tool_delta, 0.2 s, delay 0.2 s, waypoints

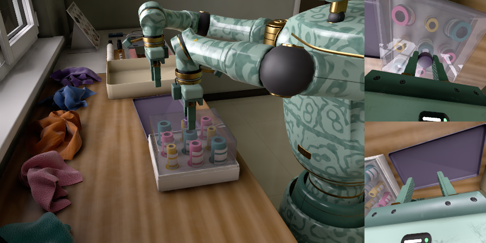R -99 382 1023, 0 100 1, -25 -1 97, 53. L 11 412 772, 1 100 1, 20 1 -98, 31. Base. Camera 552, -1 47 88, 100 2 0

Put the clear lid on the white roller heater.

R500499500500500499501 L500501503500499499490 B500501500
